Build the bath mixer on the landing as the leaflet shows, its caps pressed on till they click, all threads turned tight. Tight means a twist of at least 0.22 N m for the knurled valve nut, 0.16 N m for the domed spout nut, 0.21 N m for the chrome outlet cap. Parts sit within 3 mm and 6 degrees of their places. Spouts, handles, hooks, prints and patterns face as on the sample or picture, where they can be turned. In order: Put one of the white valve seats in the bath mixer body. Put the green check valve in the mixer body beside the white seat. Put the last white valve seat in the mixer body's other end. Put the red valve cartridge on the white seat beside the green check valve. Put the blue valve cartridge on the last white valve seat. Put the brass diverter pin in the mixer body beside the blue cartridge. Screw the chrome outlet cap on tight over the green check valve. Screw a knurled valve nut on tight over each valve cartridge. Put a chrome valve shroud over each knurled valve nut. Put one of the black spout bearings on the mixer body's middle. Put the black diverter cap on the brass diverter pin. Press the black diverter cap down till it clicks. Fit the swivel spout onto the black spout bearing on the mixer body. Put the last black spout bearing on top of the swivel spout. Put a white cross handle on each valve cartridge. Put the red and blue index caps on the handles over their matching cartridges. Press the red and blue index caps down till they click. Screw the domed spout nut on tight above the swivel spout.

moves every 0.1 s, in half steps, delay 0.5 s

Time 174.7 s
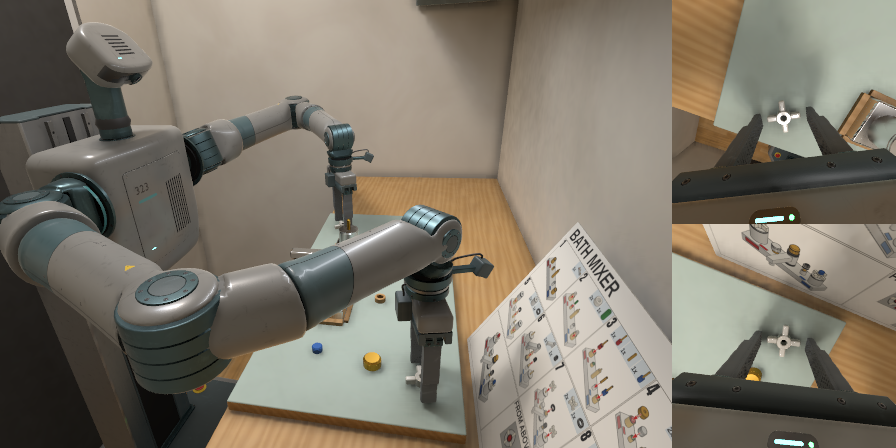C525 R530630377500600500501500400073e456563334 L499630532500600500533500406073e461555608

hold
hold
R498496500 L498496498
R498486500500500500490 L498488498
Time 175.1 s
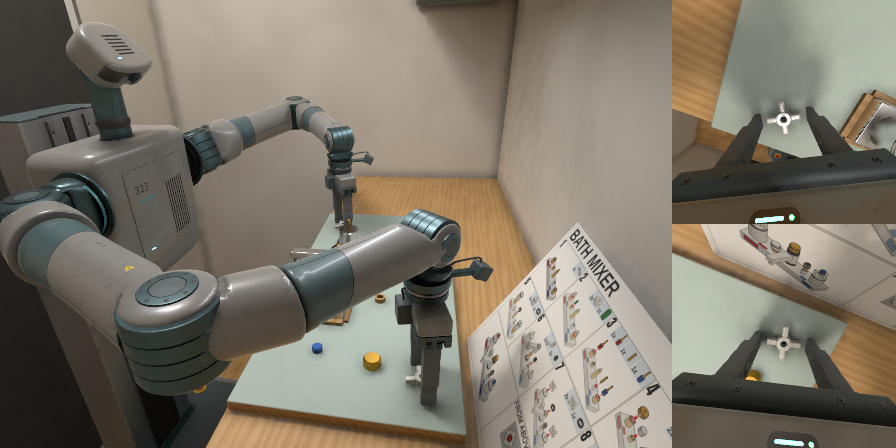C525 R530631377501600500501500400073e456563334 L499631532500600500533500406073e461556608

R496468500 L498474498500502498490
R489440509500502500500 L498448496500506498500
R478416522500506500500 L499424488500514500500
R457412551500508500500 L500408464500522500500e531458473
R435420579500510500500 L503404433500530500500e556444452
